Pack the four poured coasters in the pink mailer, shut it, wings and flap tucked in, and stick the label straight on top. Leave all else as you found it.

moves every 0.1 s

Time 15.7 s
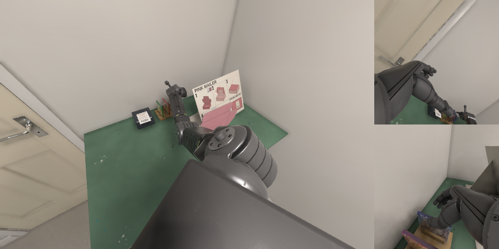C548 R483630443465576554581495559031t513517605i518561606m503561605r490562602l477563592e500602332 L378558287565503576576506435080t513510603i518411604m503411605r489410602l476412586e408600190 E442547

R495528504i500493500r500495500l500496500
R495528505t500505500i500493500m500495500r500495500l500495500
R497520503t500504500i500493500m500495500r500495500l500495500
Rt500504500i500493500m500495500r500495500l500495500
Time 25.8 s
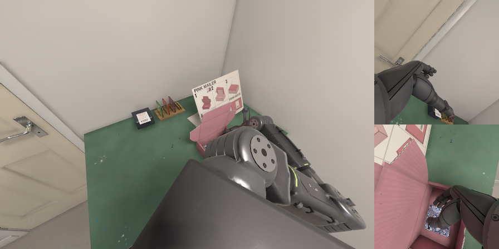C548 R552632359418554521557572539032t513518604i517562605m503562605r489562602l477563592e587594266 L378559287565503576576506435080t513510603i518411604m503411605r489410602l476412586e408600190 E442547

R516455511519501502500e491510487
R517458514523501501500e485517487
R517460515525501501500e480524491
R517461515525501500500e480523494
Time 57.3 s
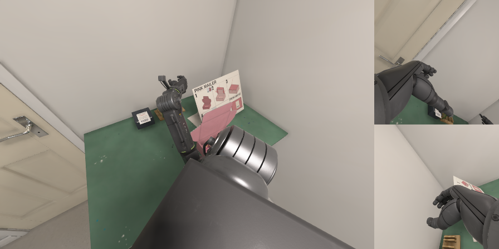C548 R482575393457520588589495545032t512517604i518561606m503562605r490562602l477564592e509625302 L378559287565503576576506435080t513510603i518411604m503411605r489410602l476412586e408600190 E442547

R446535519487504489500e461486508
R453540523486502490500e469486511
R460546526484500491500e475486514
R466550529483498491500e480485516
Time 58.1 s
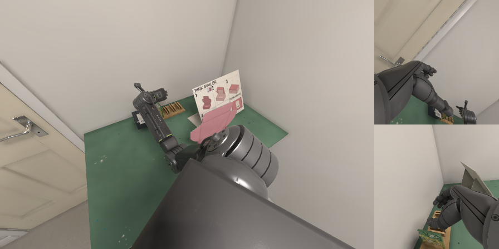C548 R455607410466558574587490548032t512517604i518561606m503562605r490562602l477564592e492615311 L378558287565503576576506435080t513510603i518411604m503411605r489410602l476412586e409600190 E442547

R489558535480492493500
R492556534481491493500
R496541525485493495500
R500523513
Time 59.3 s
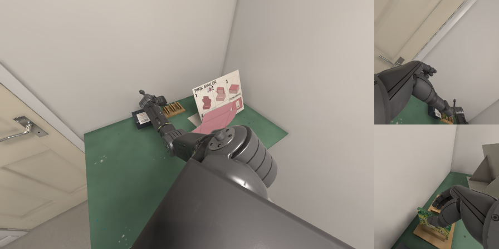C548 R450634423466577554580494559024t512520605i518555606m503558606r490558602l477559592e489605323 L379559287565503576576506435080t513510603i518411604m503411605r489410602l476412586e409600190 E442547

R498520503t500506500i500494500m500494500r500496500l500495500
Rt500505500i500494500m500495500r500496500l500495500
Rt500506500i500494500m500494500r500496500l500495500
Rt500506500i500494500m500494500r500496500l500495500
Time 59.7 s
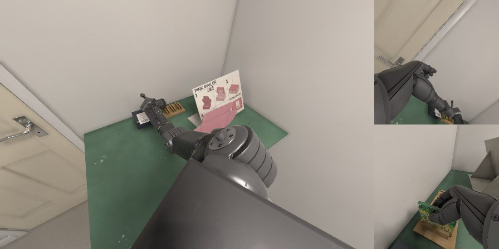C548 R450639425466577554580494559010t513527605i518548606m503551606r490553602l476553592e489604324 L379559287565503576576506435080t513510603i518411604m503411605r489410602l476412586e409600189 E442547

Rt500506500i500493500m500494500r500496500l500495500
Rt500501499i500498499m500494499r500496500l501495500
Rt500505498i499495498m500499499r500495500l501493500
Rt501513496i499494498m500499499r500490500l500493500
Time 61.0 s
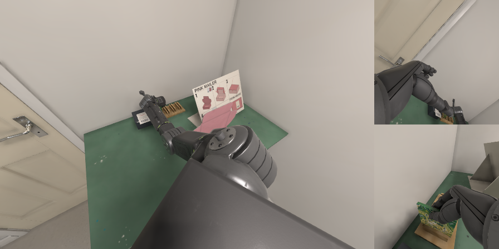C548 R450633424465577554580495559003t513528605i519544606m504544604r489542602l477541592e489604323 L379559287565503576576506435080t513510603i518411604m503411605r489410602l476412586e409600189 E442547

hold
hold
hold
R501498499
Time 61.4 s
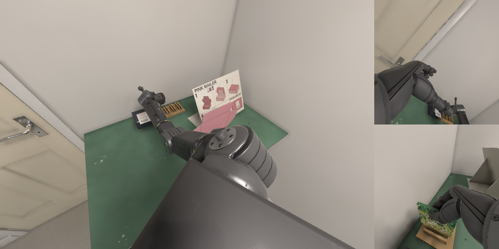C548 R450628425465577554580495559003t513528605i519544606m504544604r489542602l477541592e488603324 L379559287565503576576506435080t513510603i518411604m503411605r489410602l476412586e409600189 E442547

hold
R503488491503502503500
R506470479508504508500
R511454467513507512500
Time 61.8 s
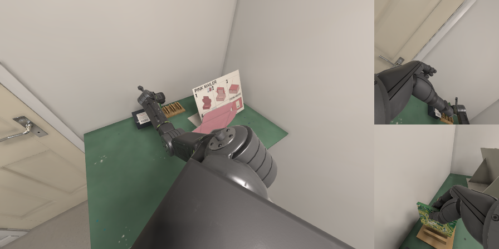C548 R450625423464574557582495558003t513528605i519544606m504544604r489542602l477541592e489606321 L379559287565503576576506435080t513510603i518411604m503411605r489410602l476412586e409600189 E442547

R515445460516508515500
R519443458517508516500e509525468
R522443459517507517500
R525445461517505517500
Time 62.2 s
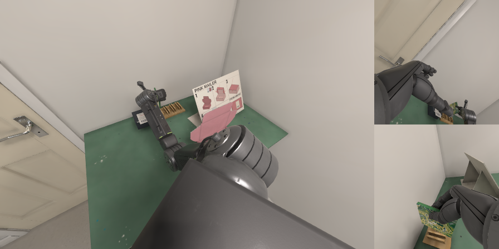C548 R455606410458555572586500550003t513528605i519544606m504544604r489542602l477541592e492615310 L379559287565503576576506435080t513510603i518411604m503411605r489410602l476412586e409600190 E442547

R529446462517504517500
R534448463516502517500
R539450464516501518500e518515479
R545454466516498518500e525516482
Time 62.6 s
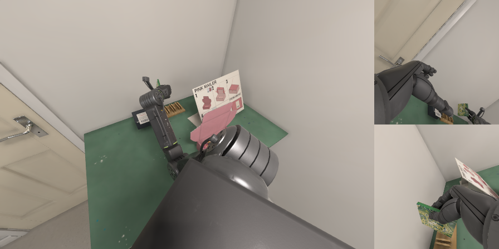C548 R465588398451532581587509549003t513528605i519544606m504544604r489542602l477541592e496621302 L378559287565503576576506435080t513510603i518411604m503411605r489410602l476412586e409600190 E442547

R551459469515496517500e532516484
R558466473514493516500e541516486
R564472477513490515500i498492497m500499500r501496498l499499499e561515491
R569479482512487513500e591511496
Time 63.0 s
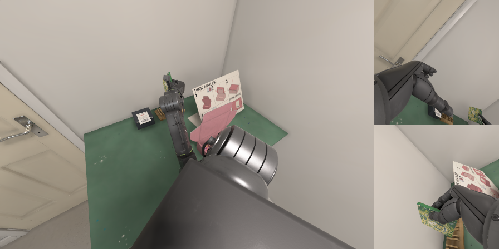C548 R483575389442509581581517557003t513528605i518544606m504544604r489542602l477541592e509626297 L378559287565503576576506435080t513510603i518411604m503411605r489410602l476412586e409600190 E442547

R572486486511484511500e610503493
R572492490509482509500e611493481
R573498493507480507500e602484469
R573502495505479506500e600470460
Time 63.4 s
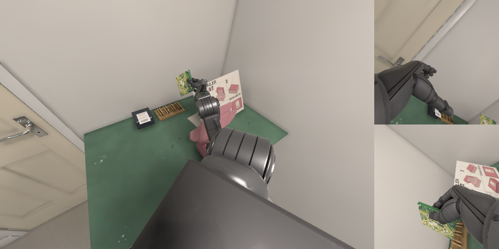C548 R506572386426494567566519573003t513529605i517544606m504544605r489541602l476540591e545626292 L378558287565503576576506435080t513510603i518411604m503411605r489410602l476412586e408600190 E442547

R573505495504478505500e606450456
R572501491500479505500e607428455
R568493482495481504500e592419457
R561482470489486503500e559434459
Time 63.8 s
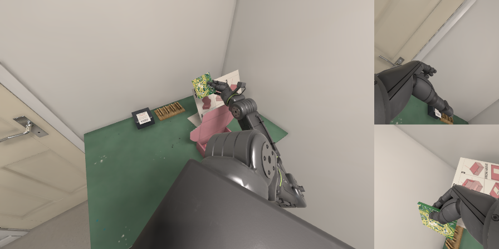C548 R529573383412490547544521587003t513529605i517544606m504544605r489541602l476540591e579605277 L378559287565503576576506435080t513510603i518411604m503411605r489410602l476412586e408600190 E442547

R550474458484492503500e526464460
R544477450481496503500e501492463
R543487448480497504500e487509469
R543504452479496503500e481518477
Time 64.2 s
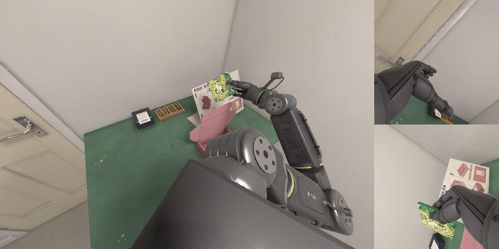C548 R546566369410496543538539584003t513529605i517545606m504544605r489541602l476540591e585597265 L378559287565503576576506435080t513510603i518411604m503411605r489410602l476412586e408600190 E442547

R538521459478496502500t501521492i500490496r501497499l501500500e483516482
R528537468477496499500e490506482
R516549476476496497500e496497481
R505555482476496494500e503487481
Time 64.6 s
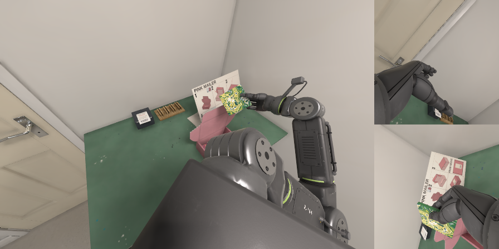C548 R556576357408506540535559573003t513528605i518544606m504544605r489542602l477541591e581600258 L378559287565503576576506435080t513510603i518411604m503411605r489410602l476412586e408600190 E442547

R496560487476496493500i499492497e506484485
R491561491476497491500e508486492
R487563494477497491500e508490500
R484564496477497490500e508494507
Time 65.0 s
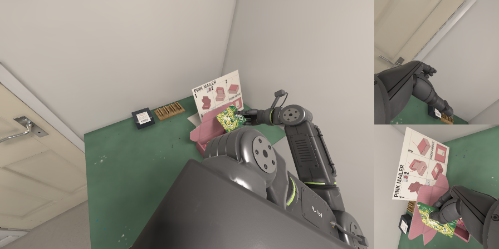C548 R554597354408524532538573556003t513528605i518544606m504544605r489542602l477541591e583596255 L378559287565503576576506435080t513510603i518411604m503411605r489410602l476412586e408600191 E442547

R481565498477497490500
R478565499477497490500
R476565500478497490500e514490527
R479563502482498492500e512492527
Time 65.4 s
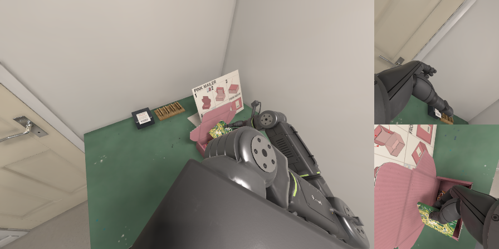C548 R547619353411540520545581538003t513528605i518544606m504544605r489542602l477541591e585595261 L378558287565503576576506435080t513510603i518411604m503411605r489410602l476412586e408600190 E442547

R486561504489499494500
R493553504
R497542503
R498527501
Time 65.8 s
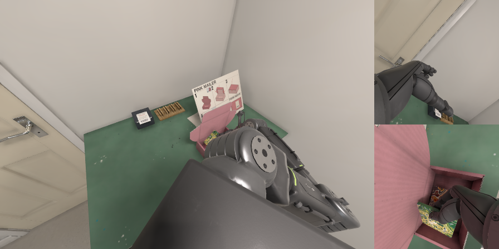C548 R543638354412546515548582530003t513528605i518544606m504544605r489542602l477541591e585596266 L378559287565503576576506435080t513510603i518411604m503411605r489410602l476412586e408600190 E442547

hold
hold
R501500499499500500500r501496498l499500500
hold
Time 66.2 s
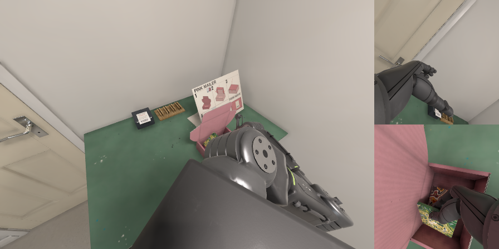C548 R543642355413546515549582530003t513528605i518544606m504544605r489542602l476541591e584598266 L378559287565503576576506435080t513510603i518411604m503411605r489410602l476412586e408600190 E442547

hold
R504502501501500498500t500516495i500494498r501497498
R507505502503500496500t500506499i500498500m500499500r500499500
R509508504504500495500t500499500i500501500m500501500r500501500
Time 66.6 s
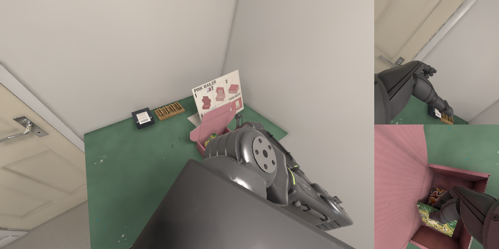C548 R544643355414548515550581531004t512527605i518544606m504544605r490542602l476541591e585598266 L378559287565503576576506435080t513510603i518411604m503411605r489410602l476412586e408600190 E442547

R509508504504500494500i500502501m500502500r500501500l500501500
R510508505505500493500t500499499i500503501m500503500r500502500l500502500
R510508505505500491500t500499499i500504501m500503500r500503500l500504500
R510507505506500490500t500496499i499507500m500506500r500507500l500508500
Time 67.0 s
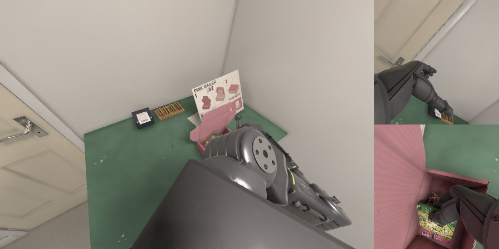C548 R547646357417554518556575535009t512526605i518547607m504547605r490545602l476543592e584598266 L378559287565503576576506435080t513510603i518411604m503411605r489410602l476412586e408600190 E442547

R509506505506500490500t500492499i500514498m500511500r500512500l502513500
R507504503505500493500t500493500i500516498l501512500
Rt500497500i500509497m500507500r500505499l500510500
Ri500502499r500505500l500506500
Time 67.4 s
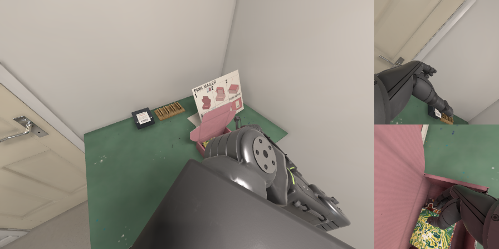C548 R550648359422560521562568539029t512519604i518561605m504558605r490556602l477557592e584599266 L378559287565503576576506435080t513510603i518411604m503411605r489410602l476412586e408600190 E442547

Ri500498500
Rt500501500
Ri500499500
R503496500t500502500r500499500 L500502491497498502500t500495501i500505501m500506500r500506500l500504502
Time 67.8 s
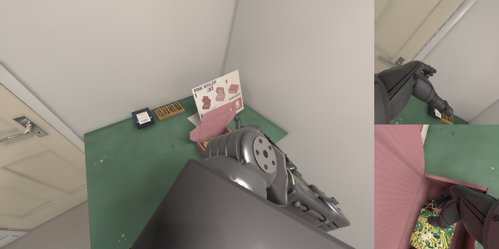C548 R550648359423560521563567539027t512520604i518559605m504559605r490560602l477560592e584599266 L378559287565503576576506435080t513510603i518411604m503411605r489410602l476412586e408600190 E442547

R508490503499500501500t501508499i500497500m500499500 L498508476493494505500t500489501i500511501m500511500r500511500l500508504
R512478503498500503500t500502500i500499500m500500501 L496513462488490508500t500489501i500513501m500512500r500512500l500508504
R514464501497500506500t501508498i500496499m500498500e509488503 L495516454486487510500t500488500i500511500m500512500r500512500l500506503
R513455499499498506500t500497500i500501500m500499500e506491500 L495517452485487511500t500489500i500511500m500512500r500512500l501508502
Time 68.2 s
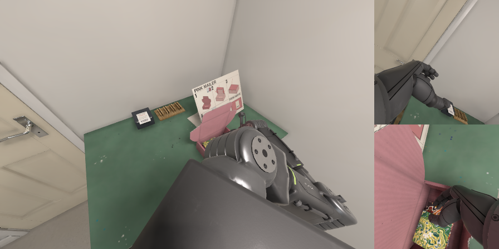C548 R553640360420557520560571537019t513526603i518556605m504558605r490558602l477560592e586596267 L376564276554518582583505444057t513496605i518427606m503426605r490425602l476421590e408600179 E442547

R512453501503495503500t500496501e504494499 L494517452485487511500t500488500i500511500m500512500r500512500l501510502
R512457506509492500500 L494518453485487510500t500493500i500507500l500508501
R512462511514490497500 L494518454485487510500t500488499i500505500m500502500r500505500l500508500
R512466514518488495500 L495518455484487510500t500501500m500502500r500502500l500501500
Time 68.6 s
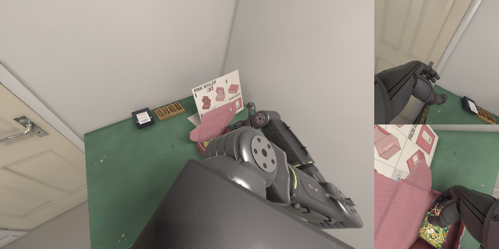C548 R557626362419556518556566550025t513521605i518558605m504558605r490558602l477560592e587594267 L373570261538538584590506457036t513484604i518436606m503435605r490436602l477433592e411597162 E442547

R512467515519488493500e498504502 L495518455484487510500t500497500i500503500m500504500r500503500l500504500
R512468515520487493500e494510504 L495518455484487510500t501487497i500509498m500506499l500503500
R512467515520487493500i500499500 L494519454484487510500t500499500i500501500m500502500l500501500
R511468515520487494500 L494519455484487510500t500501500i500499500l500501500
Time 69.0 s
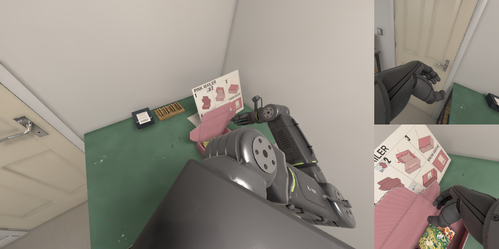C548 R561615368421558518552548571025t513521605i518558605m504558605r490558602l477560592e586596268 L371577246519557580595510470027t513479604i518441605m503439605r490438602l477435592e416591147 E442547

R512468515520488493500e499503508 L494519455484487510500l500501500
R512468516520488493500e494511512 L495519456484487510500
R512468516520488493500e493512515 L495519456484487510500
R511468515520488493500e495508516 L495519456484487511500e526496477
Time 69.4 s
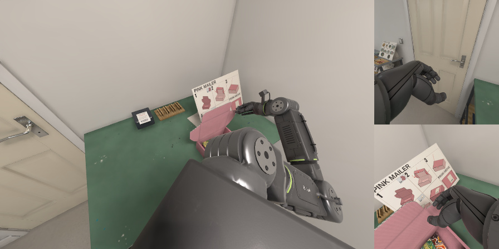C548 R565604373423560521543526586025t513520605i518557605m504558605r490558602l477560592e585598272 L368584231500571570597517482031t513482604i518439605m503439605r490438602l477436592e424585135 E442547

R511468515519487494500 L494520456484487510500
R511468515519487494500 L494520455484487510500
R512468515519487493500 L494520455484487510500
R511468516520488493500 L494521455484486510500
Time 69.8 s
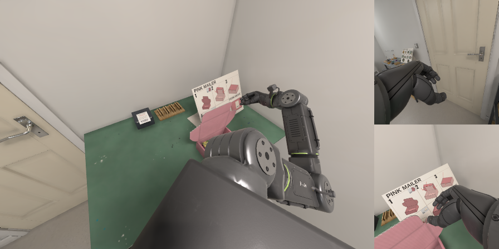C548 R569594378424561522530503595025t513520605i518557605m504558605r490558602l477560592e585598278 L366591216482581555596527492031t513482604i518439605m503438605r490438602l477436592e433587130 E442547

R511468516520488493500 L493521455484486510500
R511468516520488494500 L493522456484486510500
R511468515520488493500 L493522456484486510500
R511468515520488493500e504491524 L494522456484486510500
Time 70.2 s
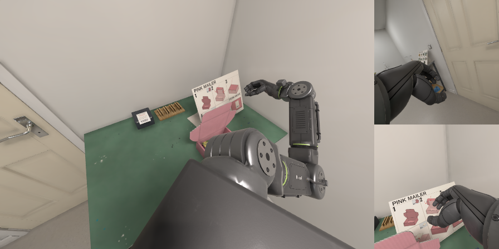C548 R572583383425561525515479597025t513520605i518557605m504558605r490558602l477560592e586597285 L363598201465586536593538501031t513482604i518439605m503438605r490438602l477436592e443592128 E442547

R511468515520487493500 L494522455484485510500
R509473512516489495500 L495519462486488508500e524510499
R506483508510494497500 L496513476491492505500e514506500
Le506501499
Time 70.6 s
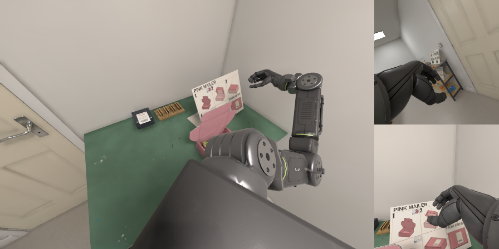C548 R575575387426561527503462593025t513520605i518557605m504558605r490558602l477560592e586594293 L361603189454586520588546506031t513482604i518439605m503438605r490438602l477436592e451596127 E442547

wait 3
L500500499
hold
R499500500
R498500500
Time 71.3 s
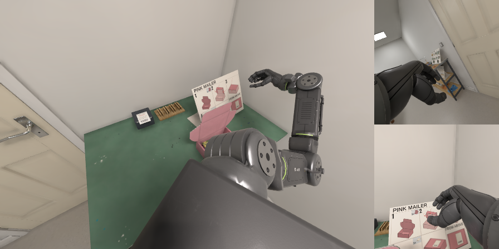C548 R575575388426561528503462592025t513520605i518557605m504558605r490558602l477560592e586594293 L361603189453586519588546506031t513482604i518439605m503438605r490438602l477436592e451596127 E442547

hold
hold
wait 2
R498500500 B500500499
R495500500500499500500 B500499498
